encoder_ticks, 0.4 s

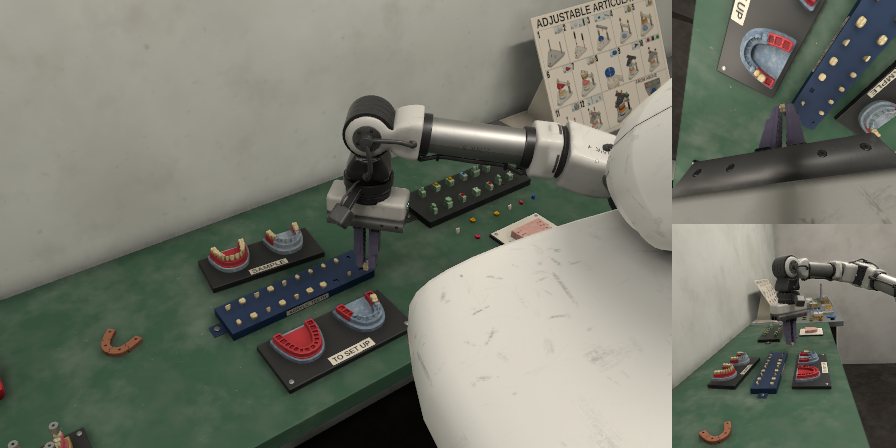R joints 55 104 -78 113 -72 95 -84, 672 32 64, 0 0 -100, 58 82 0, 7. Torso joints 460. Base. Camera -19 338 689, 75 -28 -60, -36 -93 -1
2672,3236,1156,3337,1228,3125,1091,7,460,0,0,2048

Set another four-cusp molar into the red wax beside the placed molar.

2675,3214,1177,3375,1222,3142,928,0,460,0,0,2048
